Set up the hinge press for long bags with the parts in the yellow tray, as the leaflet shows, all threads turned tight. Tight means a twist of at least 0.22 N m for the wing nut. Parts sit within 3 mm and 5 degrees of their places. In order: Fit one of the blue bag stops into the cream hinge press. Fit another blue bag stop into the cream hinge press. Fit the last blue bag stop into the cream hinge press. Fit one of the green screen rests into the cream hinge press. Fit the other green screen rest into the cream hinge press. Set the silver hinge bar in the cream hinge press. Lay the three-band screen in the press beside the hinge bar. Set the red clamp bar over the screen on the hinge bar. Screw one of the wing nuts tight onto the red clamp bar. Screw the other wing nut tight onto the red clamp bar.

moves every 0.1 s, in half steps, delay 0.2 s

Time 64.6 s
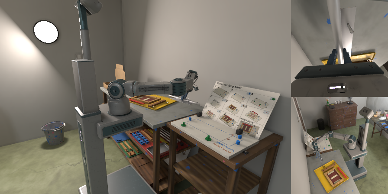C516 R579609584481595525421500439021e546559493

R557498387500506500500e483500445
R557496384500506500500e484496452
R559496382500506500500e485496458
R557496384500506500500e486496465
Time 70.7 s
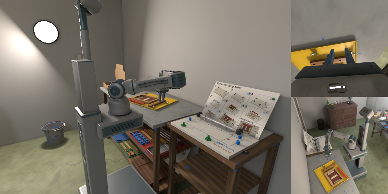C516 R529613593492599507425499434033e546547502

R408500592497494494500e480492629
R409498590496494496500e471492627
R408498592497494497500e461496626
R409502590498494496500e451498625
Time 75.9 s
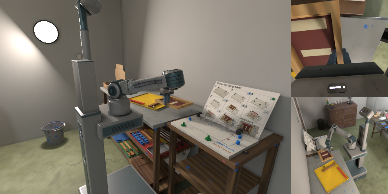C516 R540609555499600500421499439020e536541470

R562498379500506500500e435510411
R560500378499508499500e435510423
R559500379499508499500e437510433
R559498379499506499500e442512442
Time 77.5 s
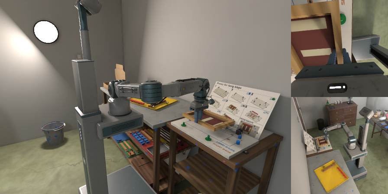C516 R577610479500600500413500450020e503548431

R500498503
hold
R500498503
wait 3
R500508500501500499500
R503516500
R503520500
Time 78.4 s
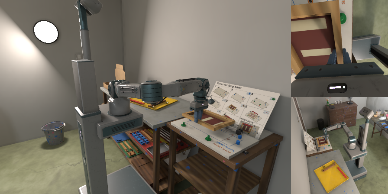C516 R577610480500600500413500450020e504548431

R501518501501500499500
R500522500
R500528500e500520497
R500532500e504526498
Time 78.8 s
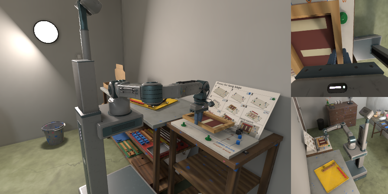C516 R577614480500600501413500450020e504550431

R499532501
R500530500
R500530500
R503518500
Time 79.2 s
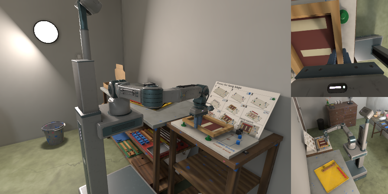C516 R577620480500600501413500450020e504554430

hold
R500502500
hold
R500504500500500500511
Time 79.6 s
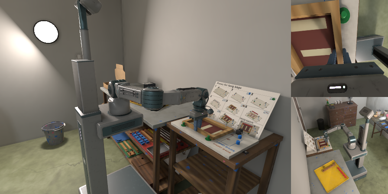C516 R577624480500600501413500450020e505555430

hold
R500502500
hold
R500494500
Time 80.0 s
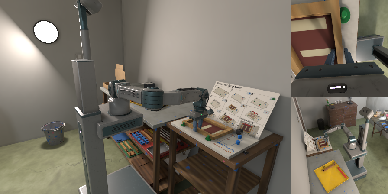C516 R577625480500600501413500450031e505556430

R500476500
R495456506500500500503e499482501
R477444533501498501500e494474500
R454448566503496503500e499470504
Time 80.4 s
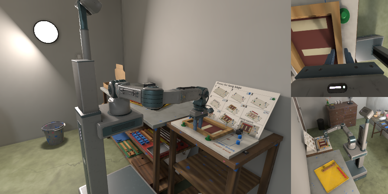C516 R577622480500600501413500450031e505554430

R436464594506494503500e506478508
R427486607506494503503e513494510
R424498610506494505500e523496516
R423502611506494505500e532496525
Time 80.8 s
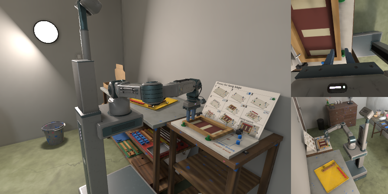C516 R567612495499600504415501448037e504549431

R424500613507494504500e539498531
R423500611507494504500e545500537
R423500611506494505500e552500544
R423502611506494505500e558500555
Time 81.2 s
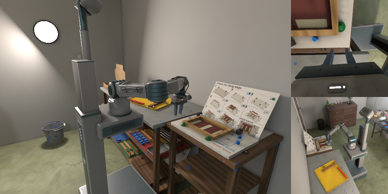C516 R551612518496600507417500444037e510548436

R424500613507494504500e561500563
R423500611507494504500e563498573
R423500611506494505500e566500584
R423500611506494505500e565500597
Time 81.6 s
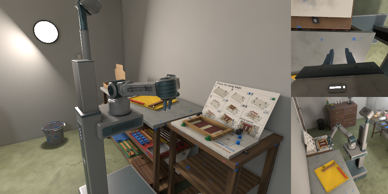C516 R535612541492599511420500440037e522548447

R424500613507494504500e561498607
R425500611507494504500e556500616
R425500611506494505500e550502622
R424498610506494505500e541504632
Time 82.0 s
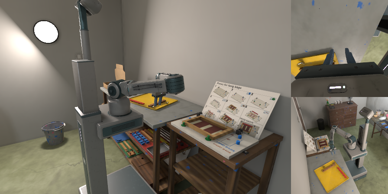C516 R519612565489598514422500437037e536547467

R423498611507494504500e532506632
R423498611507494504500e521504635
R423500611506494505500e511504637
R424500610506494505500e494472635
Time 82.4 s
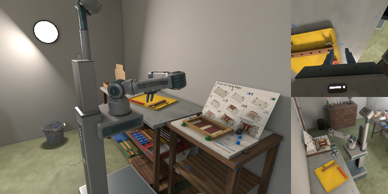C516 R503612588485597517425500434037e545547494

R424500610506494505500e470420634
R424498610506494505500e452402633
R425502611507492504500e449436627
R430508604507492504500e457478613
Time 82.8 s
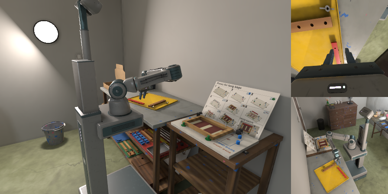C516 R487612612480596519428499430037e544540523

R449518578504496504500e463490586
R469524548e469486556
R489518520e481488526
R497506506
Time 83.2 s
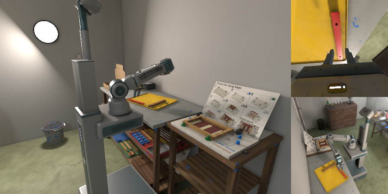C516 R473615631477595521431499428037e535532547

hold
hold
hold
hold
R501500499
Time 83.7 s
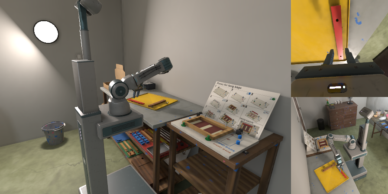C516 R472617632477595522431500428037e532530551

R500502497
hold
R501500499
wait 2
R500518500e497498506
R500536497e493498513
